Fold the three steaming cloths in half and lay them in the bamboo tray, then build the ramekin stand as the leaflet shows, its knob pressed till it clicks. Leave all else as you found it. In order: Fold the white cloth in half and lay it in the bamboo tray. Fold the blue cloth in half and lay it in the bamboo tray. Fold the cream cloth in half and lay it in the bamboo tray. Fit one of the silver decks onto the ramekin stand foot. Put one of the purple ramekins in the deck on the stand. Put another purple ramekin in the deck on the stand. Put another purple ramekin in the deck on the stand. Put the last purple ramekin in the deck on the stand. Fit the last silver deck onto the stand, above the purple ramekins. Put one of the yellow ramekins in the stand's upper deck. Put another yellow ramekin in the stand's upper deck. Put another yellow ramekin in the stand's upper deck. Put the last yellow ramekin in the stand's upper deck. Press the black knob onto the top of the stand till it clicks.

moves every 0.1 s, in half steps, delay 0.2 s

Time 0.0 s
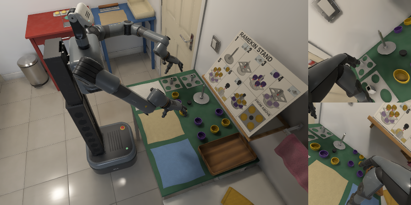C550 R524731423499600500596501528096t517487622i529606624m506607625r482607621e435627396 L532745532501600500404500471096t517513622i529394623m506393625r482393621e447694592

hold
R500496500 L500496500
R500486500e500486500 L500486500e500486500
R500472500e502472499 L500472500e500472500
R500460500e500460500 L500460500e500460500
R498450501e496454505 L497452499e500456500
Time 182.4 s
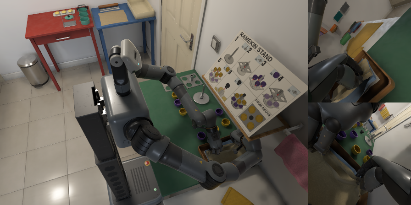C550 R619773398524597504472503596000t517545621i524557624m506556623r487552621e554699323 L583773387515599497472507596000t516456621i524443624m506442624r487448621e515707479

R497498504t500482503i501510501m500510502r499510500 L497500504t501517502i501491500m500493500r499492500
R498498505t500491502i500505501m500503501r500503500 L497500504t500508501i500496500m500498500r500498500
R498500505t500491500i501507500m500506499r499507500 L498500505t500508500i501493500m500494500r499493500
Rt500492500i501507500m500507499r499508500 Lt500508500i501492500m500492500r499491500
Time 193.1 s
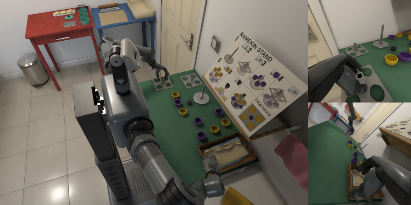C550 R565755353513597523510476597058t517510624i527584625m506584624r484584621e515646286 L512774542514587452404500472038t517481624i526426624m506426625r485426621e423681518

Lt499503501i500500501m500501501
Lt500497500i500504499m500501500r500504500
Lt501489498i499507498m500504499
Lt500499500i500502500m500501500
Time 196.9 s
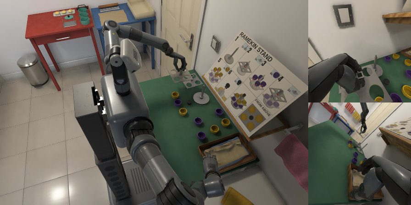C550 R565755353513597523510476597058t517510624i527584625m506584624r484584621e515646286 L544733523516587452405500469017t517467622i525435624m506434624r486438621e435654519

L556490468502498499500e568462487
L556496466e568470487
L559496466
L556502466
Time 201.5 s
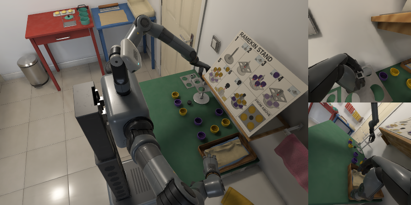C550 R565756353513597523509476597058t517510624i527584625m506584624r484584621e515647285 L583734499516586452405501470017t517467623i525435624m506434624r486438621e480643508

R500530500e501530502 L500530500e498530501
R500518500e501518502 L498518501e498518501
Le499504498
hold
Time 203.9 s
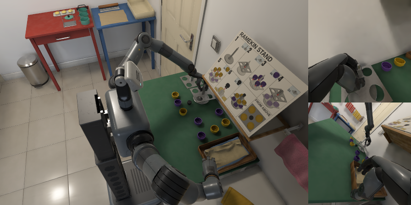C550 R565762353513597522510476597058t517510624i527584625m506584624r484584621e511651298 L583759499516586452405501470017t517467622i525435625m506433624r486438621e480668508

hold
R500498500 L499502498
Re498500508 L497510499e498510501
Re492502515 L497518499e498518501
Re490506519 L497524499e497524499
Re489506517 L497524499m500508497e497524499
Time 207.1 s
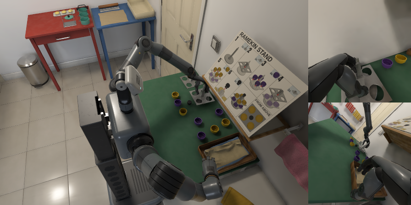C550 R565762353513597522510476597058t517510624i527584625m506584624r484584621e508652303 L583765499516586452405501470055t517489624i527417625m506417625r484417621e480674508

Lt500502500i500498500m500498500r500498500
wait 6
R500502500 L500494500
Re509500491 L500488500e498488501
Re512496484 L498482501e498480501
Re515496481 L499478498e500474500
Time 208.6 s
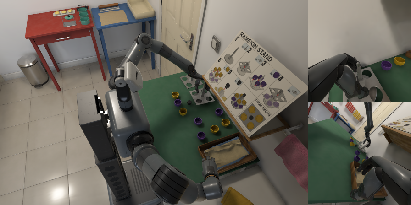C550 R565763353513597523510476597058t517510624i527584625m506584624r484584621e511651299 L583760499516586452405501470060t517491624i527415625m506415624r484414621e480668508

Re514504470 L500460500e500458500
Re512506471 L500458500e500458500
R500502500500500500500e507508471 L500458500e500456500
Re506510472 L500458500e500458500
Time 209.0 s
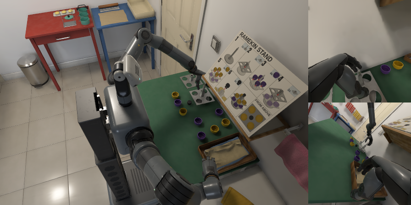C550 R565763353513597523509476597058t517510624i527584625m506584624r484584621e514651293 L583751499516586452405501470060t517491624i527415625m506415624r484414621e480660508

Re501512472 L500460500e498460501
R500498500e495516473 L499464498e498464501
Re490520473 L499468498e500466500
R500498500e486524473 L500472500e500470500
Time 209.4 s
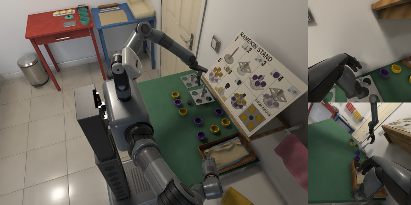C550 R565763353513597523509476597058t517510624i527584625m506584624r484584621e515653286 L583742499516586452405501470060t517491624i527415625m506415624r484414621e480651508

Re483526477 L500476500e500476500
Re487522484 L500482500e499482498
L500488500e500488500
Le496496502
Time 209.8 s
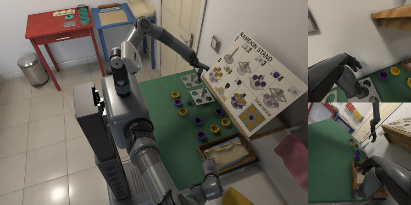C550 R564763353513597523509476597058t517510624i527584625m506584624r484584621e512658281 L583736499516586452405501470060t517491624i527415625m506415624r484414621e480644508

hold
hold
hold
L500498500
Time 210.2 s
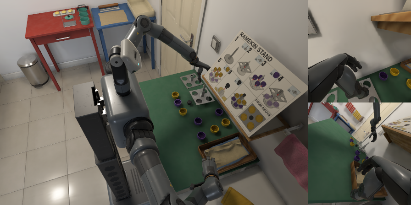C550 R565763353513597523509476597058t517510624i527584625m506584624r484584621e511660279 L583735499516586452405501470060t517491624i527415625m506415624r484414621e480643508

hold
L492498502502500499500
L482498505503500501500t500501500
L464498510503498501500
L448498514504498503500m500499500e456484512
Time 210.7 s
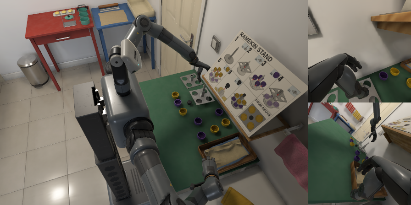C550 R565763353513597523509476597058t517510624i527584625m506584624r484584621e511660279 L582734499516586452405502470060t517491624i527415625m506415624r484414621e479643508

L438498515504500503500e446484513
L434496517505500502500t500501500i500499500r500499500e446480508
L434496517506498503500e446478506
L435496514t500501500m500499500e447480503
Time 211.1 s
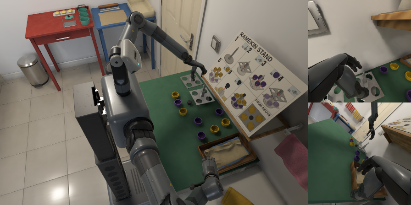C550 R565763353513597523509476597058t517510624i527584625m506584624r484584621e511660280 L571734502516588455405501469061t517492624i527415625m506414624r484414621e471639510

L435496514504500503500e450480499
L434498517506500503500t500501500i500499500r500499500e450480495
L436498516506500503500
L442498515504500503500
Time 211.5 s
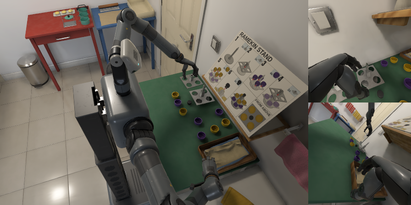C550 R565763353513597523509476597058t517510624i527584625m506584624r484584621e511660279 L556733506515590459405501468063t517493624i527414625m506413624r484414621e460634511

L456496512504500503500
L472498508
L487500505
hold
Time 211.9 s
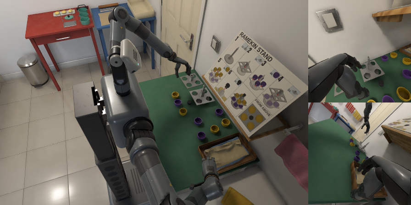C550 R564762353513597523509476597058t517510624i527584625m506584624r484584621e511660280 L545733509514591462405501468064t516493624i527413625m506413624r484413621e450632509

hold
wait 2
L496502497
L494510492499504503500
L488518486496508505500
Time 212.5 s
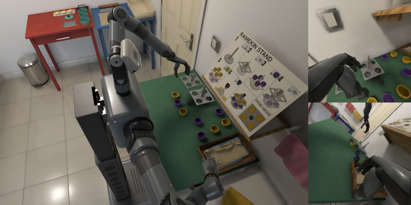C550 R565763353513597523509476597058t517510624i527584625m506584624r484584621e511660280 L544733509513591462405500468064t516493624i527413625m506413624r484413621e448631509

L483524482495510507500
L479530477495514507500e476540524
L475536470495516507500e466554529
L472538465497518506500e464564530
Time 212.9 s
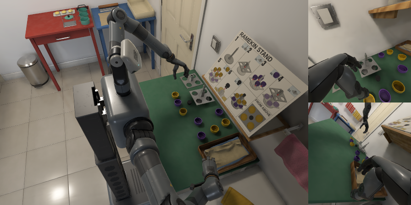C550 R565763353513597523509476597058t517510624i527584625m506584624r484584621e511660280 L542736506508591459404497473064t516493624i527413625m506413624r484413621e447635512

L471542463498518508500e463572529
L474544459498518508500e459582526
L477544460500518504500e461590521
L480542458504518503500e462598513
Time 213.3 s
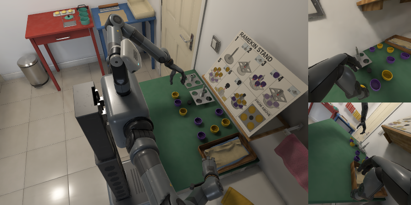C550 R565763353513597523509476597058t517510624i527584625m506584624r484584621e511660279 L536745499498590456402490486064t516493624i527413625m506413624r484413621e439648518

L486538460505516502500e461602507
L491534462509512500500e467608497
L499528464512510498500e469610489
L506522469513504495500e474610480
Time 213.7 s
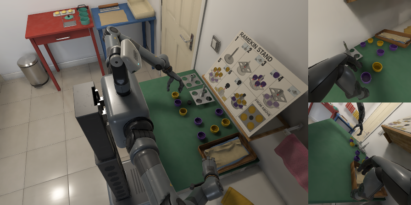C550 R565763353513597523509476597058t517510624i527584625m506584624r484584621e511660279 L531754491490591459401488498064t516493624i527413625m506413624r484413621e431669521

L511514474515498494500e478606471
L514508479517494493500e481602465
L517500484518490491500e485596458
L519494490515486490500e489590454
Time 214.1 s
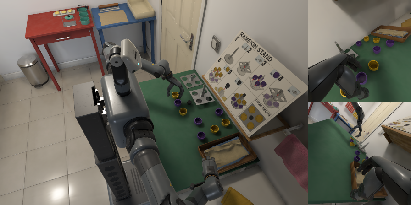C550 R565763353513597523509476597058t517510624i527584625m506584624r484584621e511660279 L532759485491594468400490500064t517493624i527413625m506413624r484413621e425693517

L518488495515484490500e494580451
L515484499513482491500e497570452
L513484502510482493500e501560454
L511484503508484494500e503550460
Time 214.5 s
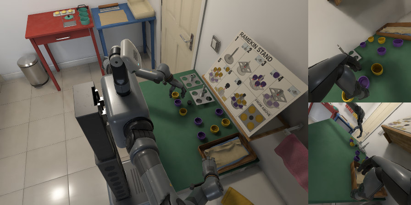C550 R565763353513597523509476597058t517510624i527584625m506584624r484584621e511660279 L536758483500598479401497489064t517493624i527413625m506413624r484413621e423712508

L508484502508484494500e505538466
L504488503507486496500e503528471
L502492504504492498500e503520480
L501496502502496499500
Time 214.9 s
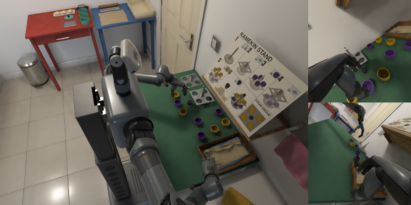C550 R565763353513597523509476597058t517510624i527584625m506584624r484584621e511660280 L538754483507599486403504476064t517493624i527413625m506413624r484413621e423723499

hold
hold
hold
L500508500
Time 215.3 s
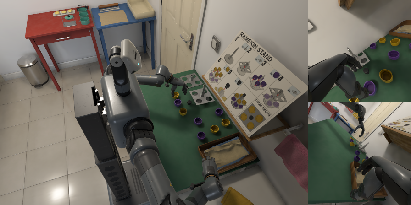C550 R565763353513597523509476597058t517510624i527584625m506584624r484584621e511660280 L539753484509599488404505472064t517493624i527413625m506413624r484413621e423726496

L500520500t500501500i500499500m500499500r500499500
L501538502
L499552503m500499500
L499560503
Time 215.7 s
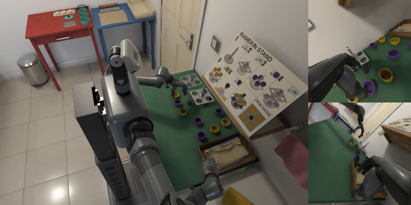C550 R565763353513597523509476597058t517510624i527584625m506584624r484584621e511660280 L539756484509599488404505472064t516494624i527413625m506413624r484412621e423726496

L501558502
L500544500
L500526500
L498512501
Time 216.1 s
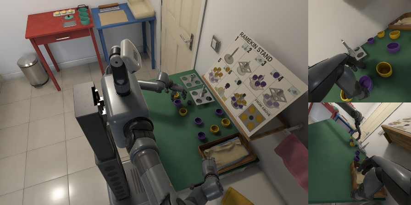C550 R565763353513597523509476597058t517510624i527584625m506584624r484584621e511660280 L539769485509599488404505472065t516494624i527412625m506412624r484412621e422728492

L500504500
hold
hold
L499502503
L499508503
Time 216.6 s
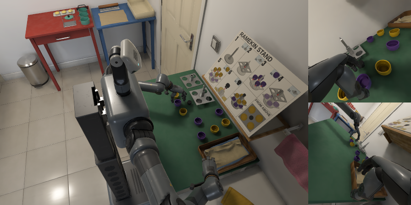C550 R565763353513597523509476597058t517510624i527584625m506584624r484584621e511660280 L539771484509599488404505472065t516494624i527412625m506412624r484412621e421729491

L498514505
L498520505
L499522503
L500522500
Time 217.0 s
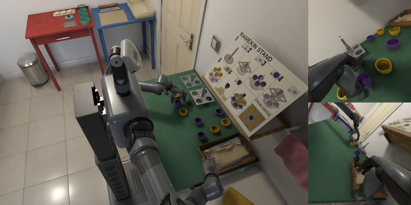C550 R565763353513597523509476597058t517510624i527584625m506584624r484584621e511660280 L539773485509599488404505472065t516494624i527412625m506412624r484412621e421729491

L500518500
L500512500
hold
hold
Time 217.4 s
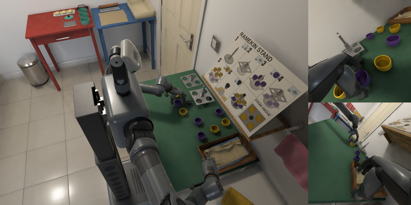C550 R565763353513597523509476597058t517510624i527584625m506584624r484584621e511660280 L539778486509599488404505472065t516494624i527412625m506412624r484412621e421730490

Lt500497500i500501500m500503500r500502500
Lt500496500i500503500m500504500r500504500
hold
Lt500499500i500499500m500501500
Lt501494500i500502500m500502500
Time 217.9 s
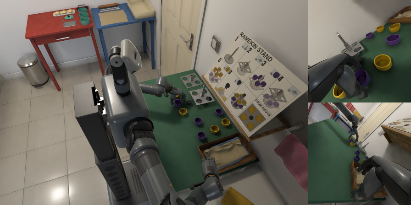C550 R565763353513597523509476597058t517510624i527584625m506584624r484584621e511660280 L539778486509599488404505472062t516492624i527413625m506414624r484414621e421730489

Lt500499500i500500499m500501500
Lt500495500i500503500m500502500r500503500
Lt500499500i500501500m500502500r500502500
Lm500501500r500502500
Lt500494500i500504500m500502500
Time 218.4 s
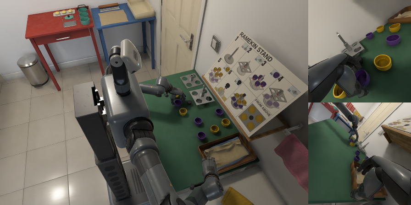C550 R565763353513597523509476597058t517510624i527584625m506584624r484584621e511660280 L539778486509599488404505472054t517487624i527416625m506417624r484417621e421730489

Lt500499500i500505500m500503500r500503500
Lt500498500i500502500m500501500
Lt500493499i500503500m500503500r501506500
Lt501488498i500505499m500504499
Lt501488498i500506499
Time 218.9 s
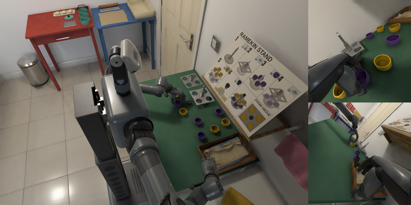C550 R565763353513597523509476597058t517510624i527584625m506584624r484584621e511660280 L539778486509599488404505472048t517485624i527420625m506420625r484420621e421730489

Lt501488498i499507499m500507499r500503500
hold
hold
L500492500t501489499m500506499
L501480502t501490499i500506500
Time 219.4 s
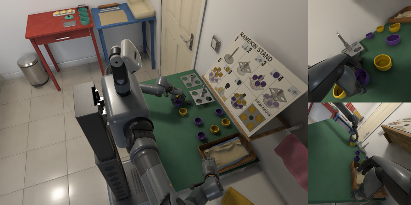C550 R565763353513597523509476597058t517510624i527584625m506584624r484584621e511660280 L539778486509599488404505472044t517481623i526421624m506420625r485426621e421730489

L502464504t501491499i500505500m500505499
L505452504t500492499i500504500m500504499
L512456514t500494499i500503499
L523466526t500495500i500502500m500503500
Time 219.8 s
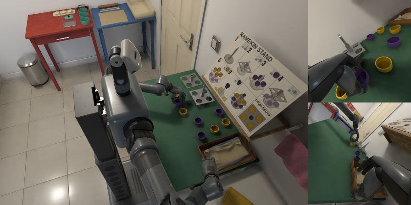C550 R565763353513597523509476597058t517510624i527584625m506584624r484584621e511660280 L539774486509599488404505472045t517482624i526421625m506421625r485426621e421729491

L532480539t501496500
L539492547t501495499
L542496550m500504499
L541496548t500495499
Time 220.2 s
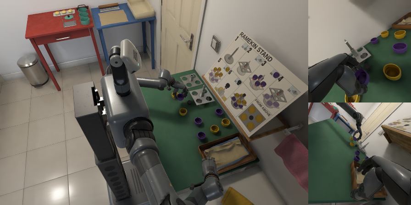C550 R565763353513597523509476597058t517510624i527584625m506584624r484584621e511660280 L543766491509599488404505472046t517483624i526421625m506420625r485426621e426728496

L540498546
L542498546t500492499i500503499
L547498541i500504499
L551498536t500491499m500504499r500501500
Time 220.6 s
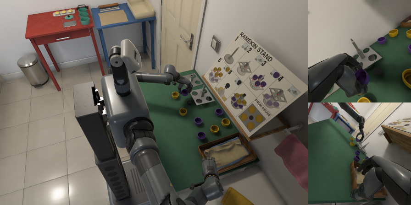C550 R565763353513597523509476597058t517510624i527584625m506584624r484584621e511660280 L552766501508599488404505472046t517483623i526421625m506421625r485426621e435727501

L556498529t501491499i500504500
L558500524
L559500521
L559500521
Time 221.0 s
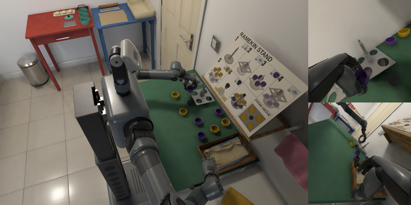C550 R565763353513597523509476597058t517510624i527584625m506584624r484584621e511660280 L564766509508599488404505472045t516483623i526422624m506421625r485427621e446727504

L561500517
L559502509
L555504498
L550506487
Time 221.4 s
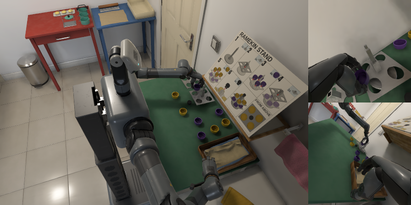C550 R565763353513597523509476597058t517510624i527584625m506584624r484584621e511660280 L577766513508599488404504472045t517483623i526422625m506421625r485427621e460726504

L538504487t501493500i500503500
L524502490
hold
L502498499t500493499
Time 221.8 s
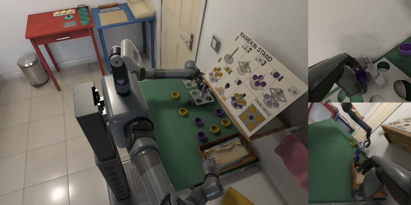C550 R565763353513597523509476597058t517510624i527584625m506584624r484584621e511660280 L587767512508599488404504472045t517483623i526421625m506421625r485427621e470726502

Lt500495499i500502500m500503500
Lt500496499
L500500500i500501500
L500502500
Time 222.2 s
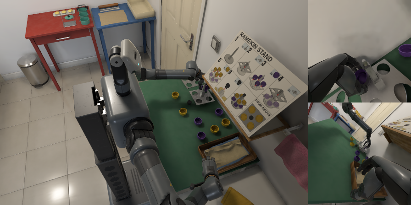C550 R565763353513597523509476597058t517510624i527584625m506584624r484584621e511660280 L589767511508599488404505472045t517483624i526421625m506421625r485427621e472726502

L503504501t500494499i500502499
L504506500t500493499m500504499
L504506500i500503500
L502510499t501492499i500504500
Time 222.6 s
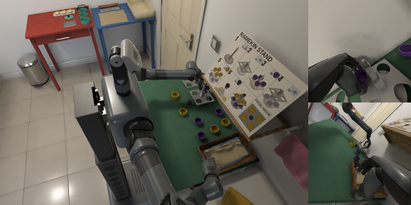C550 R565763353513597523509476597058t517510624i527584625m506584624r484584621e511660280 L589768511509599488404505472046t517483623i526421625m506421625r485427621e472726502

L502512499
L500514500
L500512500i500503500
L499508498
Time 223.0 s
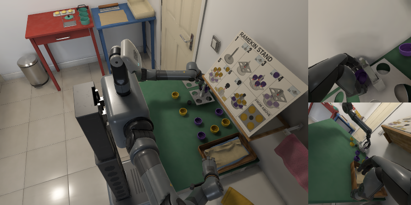C550 R565763353513597523509476597058t517510624i527584625m506584624r484584621e511660280 L590770511508599488404505472045t517483623i526422625m506421625r485427621e473727501

L499504498
hold
Lt500493499
hold
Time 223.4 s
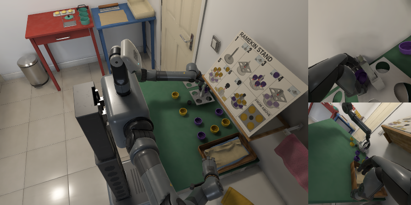C550 R565763353513597523509476597058t517510624i527584625m506584624r484584621e511660280 L590772511509599488404505472045t517483623i526421625m506421625r485427621e473727500

hold
Lt500497500i500501500m500502500
L500500500t501500500i500499500m500501500
Lt500501500m500499500r500499500
Lt500501500i500498500m500498500r500498500
Lt500502500i500498500m500497500r500497500
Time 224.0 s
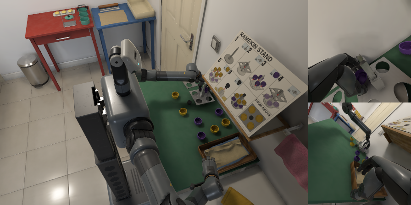C550 R565763353513597523509476597058t517510624i527584625m506584624r484584621e511660280 L590772511509599488404505472046t517484623i526421625m506421625r485427621e473727500

Lt500503500i500497500m500497500r500496500
Lt500504500i500498500r500496500
Li500499500m500500499r499493500
Lt500505500i500497500m500498500r499492500
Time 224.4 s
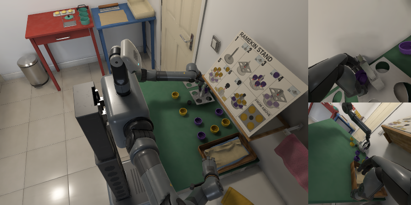C550 R565763353513597523509476597058t517510624i527584625m506584624r484584621e511660280 L590772511509599488404505472051t517486623i527419625m506418625r485424621e473727500

hold
hold
Lm500499500
hold
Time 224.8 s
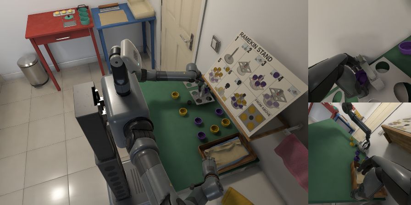C550 R565763353513597523509476597058t517510624i527584625m506584624r484584621e511660280 L590772511509599488404505472058t517491623i527416625m506416625r484416621e473727500

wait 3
L500492500
L498482501
L492468502
L484462504
L467470511
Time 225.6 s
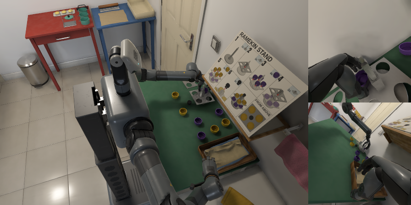C550 R565763353513597523509476597058t517510624i527584625m506584624r484584621e511660280 L590770511509599488404505472060t517492623i527415625m506415625r484415621e472727501

L449482516
L441492509503500501500e440496516
L439494496505500502500r500499500e440496511
L441498484506500503500
